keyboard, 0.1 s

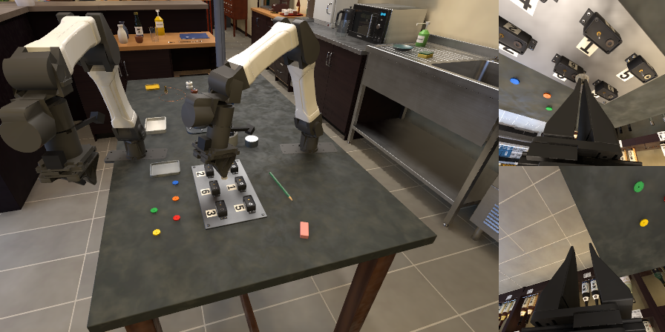R -354 391 508, 1 100 -6, 100 0 8, 20. L -62 459 635, -17 97 -18, 69 -1 -73, 4. Camera 1375, 1 56 83, 100 -2 0

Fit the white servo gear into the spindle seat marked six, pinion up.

L> a8 f2 x4
